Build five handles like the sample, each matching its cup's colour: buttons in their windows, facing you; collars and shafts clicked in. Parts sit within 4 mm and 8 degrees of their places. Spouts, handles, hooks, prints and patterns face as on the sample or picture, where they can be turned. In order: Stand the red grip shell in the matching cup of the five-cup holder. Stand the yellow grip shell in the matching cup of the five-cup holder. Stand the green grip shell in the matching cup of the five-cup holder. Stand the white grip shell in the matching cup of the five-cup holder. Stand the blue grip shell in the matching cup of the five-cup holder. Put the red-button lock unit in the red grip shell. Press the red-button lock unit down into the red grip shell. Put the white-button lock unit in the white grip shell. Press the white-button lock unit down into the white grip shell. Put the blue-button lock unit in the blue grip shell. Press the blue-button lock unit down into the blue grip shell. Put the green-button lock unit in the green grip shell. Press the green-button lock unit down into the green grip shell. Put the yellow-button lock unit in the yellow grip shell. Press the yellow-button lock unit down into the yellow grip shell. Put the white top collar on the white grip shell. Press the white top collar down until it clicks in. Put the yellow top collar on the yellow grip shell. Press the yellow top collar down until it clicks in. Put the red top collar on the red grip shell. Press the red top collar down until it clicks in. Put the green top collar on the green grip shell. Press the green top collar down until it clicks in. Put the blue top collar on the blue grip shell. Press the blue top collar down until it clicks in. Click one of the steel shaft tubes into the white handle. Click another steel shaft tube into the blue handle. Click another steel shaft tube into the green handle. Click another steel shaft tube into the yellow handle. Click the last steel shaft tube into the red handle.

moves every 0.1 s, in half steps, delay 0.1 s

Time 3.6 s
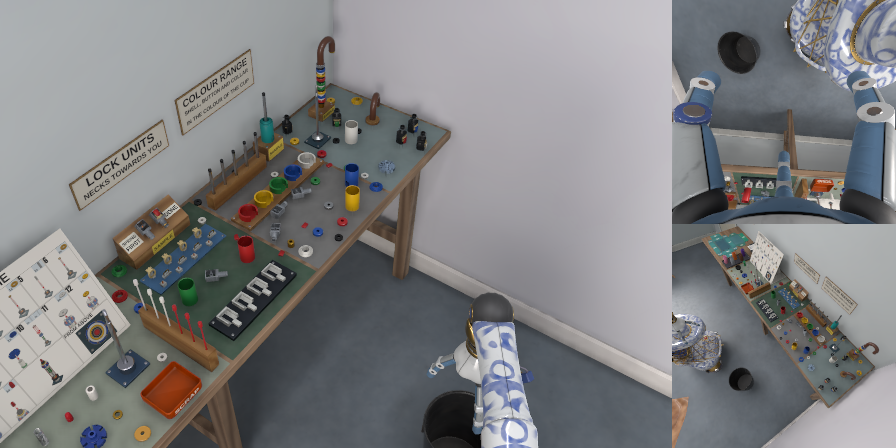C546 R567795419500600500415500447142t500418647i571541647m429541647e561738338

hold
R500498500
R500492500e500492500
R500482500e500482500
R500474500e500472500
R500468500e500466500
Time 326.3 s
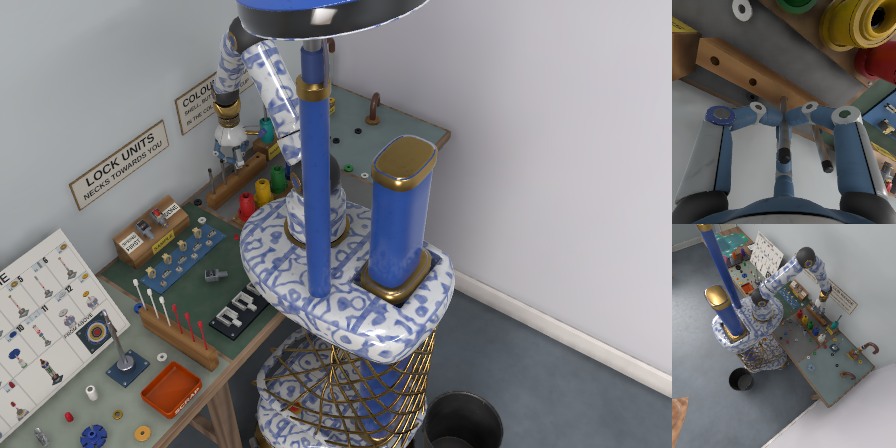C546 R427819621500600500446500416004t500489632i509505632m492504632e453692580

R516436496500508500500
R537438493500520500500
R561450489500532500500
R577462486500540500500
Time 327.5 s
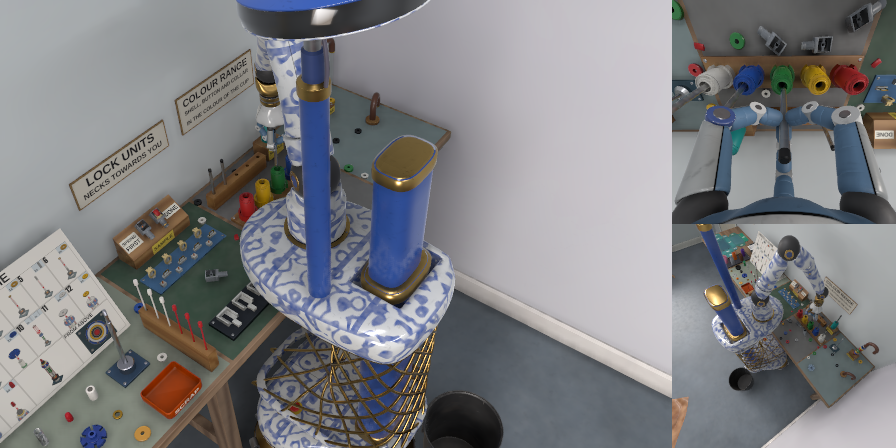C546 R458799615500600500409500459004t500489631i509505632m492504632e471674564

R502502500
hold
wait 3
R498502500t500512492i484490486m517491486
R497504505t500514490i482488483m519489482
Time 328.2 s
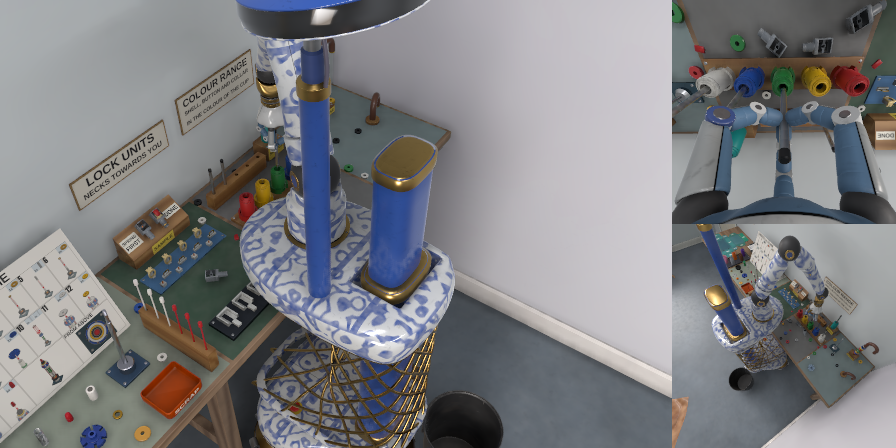C546 R458799615500600500409500459004t500489631i509505632m492504632e471674564

R497506505t500514489i481488482
R499508502m519489481
R500510502
R500510502
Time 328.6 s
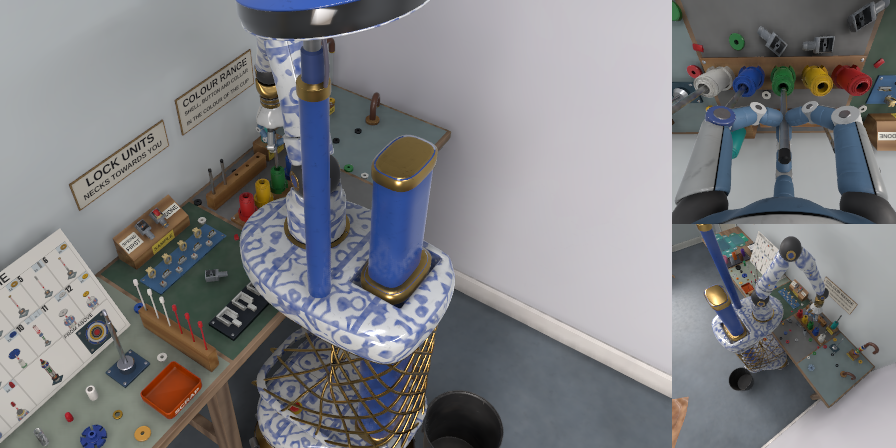C546 R458801615500600500409500459004t500490631i509505632m492504632e470675566

R500510500
R500510500
R500510500
R500510500
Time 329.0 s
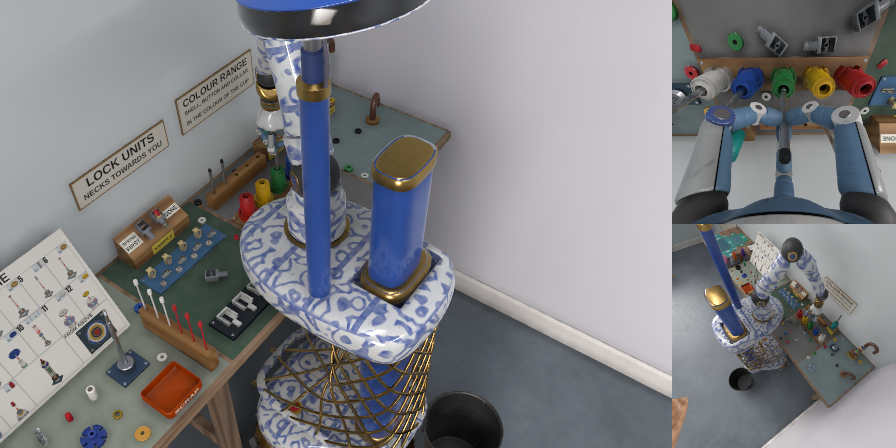C546 R458803615500600500409500459004t500490631i509505632m492504632e469676567

R500510500
R500510500
R500510500
R500510498
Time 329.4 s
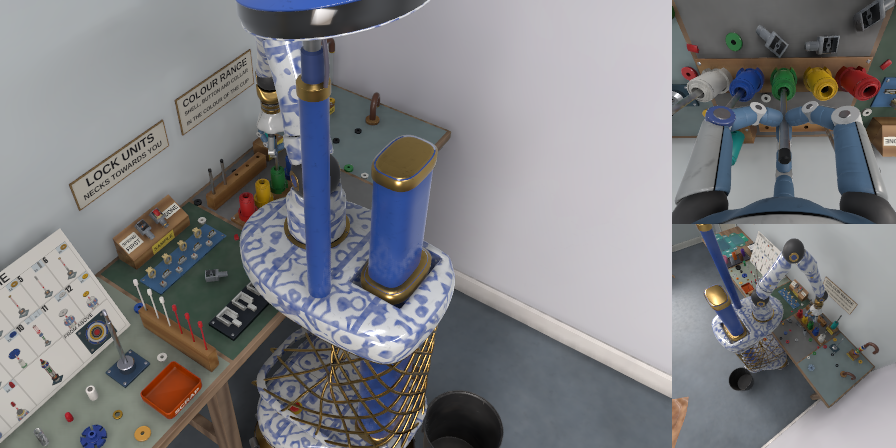C546 R458805615500600500409500459004t500490631i509505632m492504632e469677569

R500510500
R500510500
R500510500
R500512500
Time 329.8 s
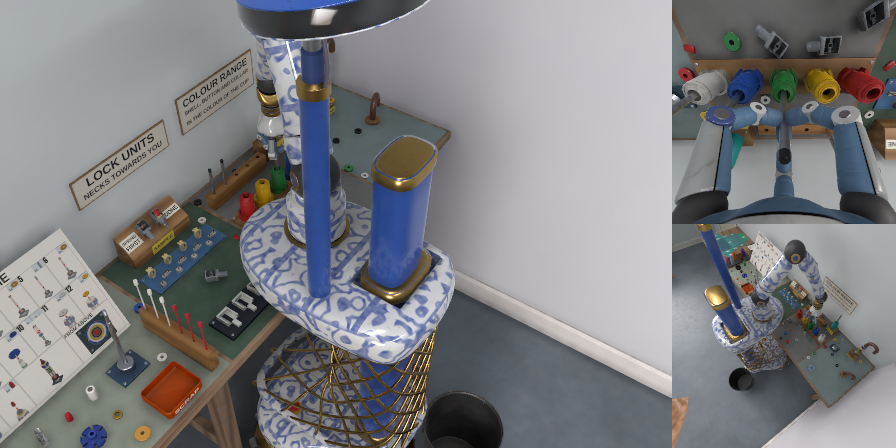C546 R458808615500600500409500459004t500490631i509505632m492504632e468678571

R500512500
R500510500
R502508500
R502510500
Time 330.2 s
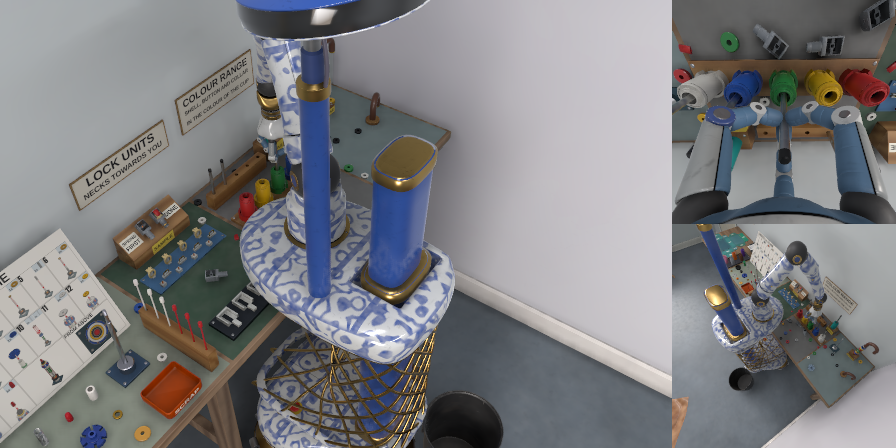C546 R458810615500600500409500459004t500490631i509505632m492504632e468679572

R500510500
R500512500
R500516500
R500520500
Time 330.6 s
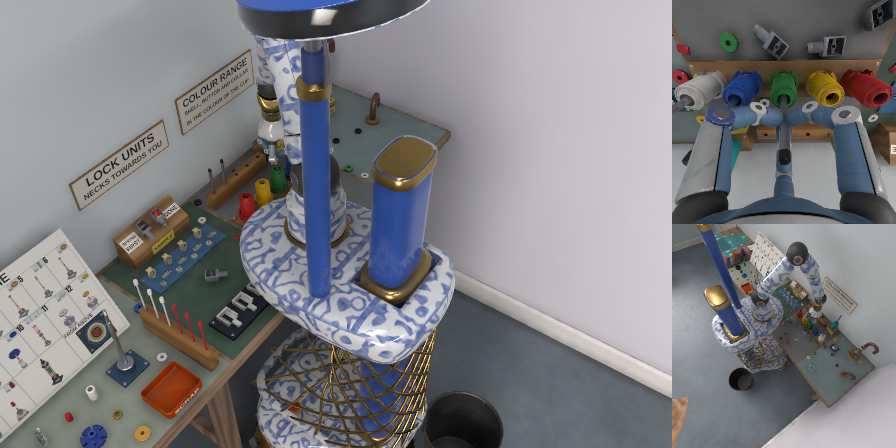C546 R458811615500600500409500459004t500490631i509505631m492504632e467680573

R500524500
R500528498
R500528498t500514491i481489484
R499500502500500500500
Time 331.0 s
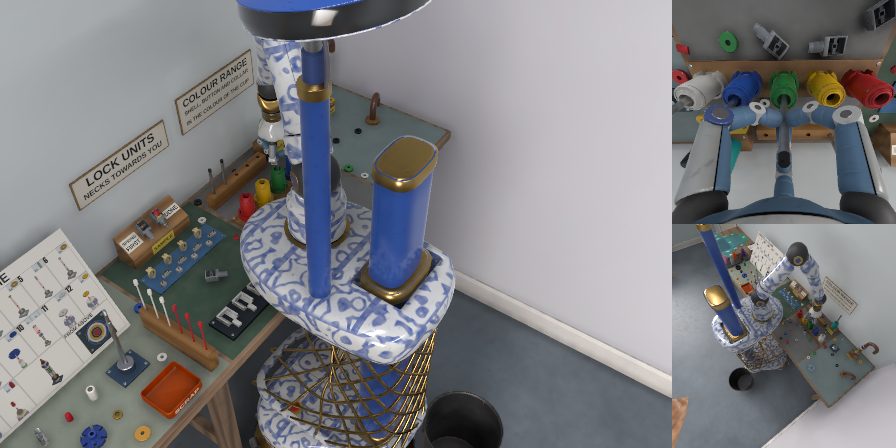C546 R458812615500600500409500459005t500489629i510505630m492505630e467680574

R500496500
hold
hold
hold
